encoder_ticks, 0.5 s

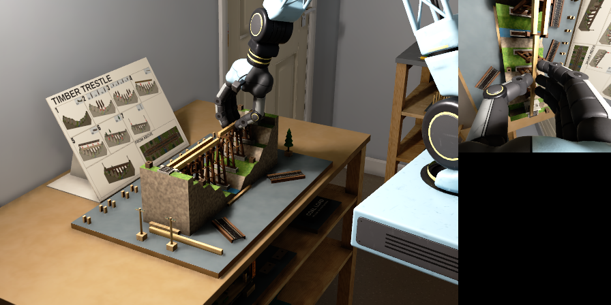R joints 17 24 5 120 17 17 -36, 695 -106 193, 35 5 -94, 93 13 35, 3, tips 0 -15 176, 30 12 178, 0 12 178, -30 11 178. Torso joints 582. Base. Camera -278 1166 834, 56 -72 -42, -79 -61 -1
2239,2325,2106,3409,2237,2246,1642,3,0,-15,176,30,12,178,0,12,178,-30,11,178,582,0,0,2048

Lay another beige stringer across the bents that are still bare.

2243,2330,2111,3410,2240,2239,1637,0,0,-7,173,30,8,177,0,8,177,-30,6,177,582,0,0,2048
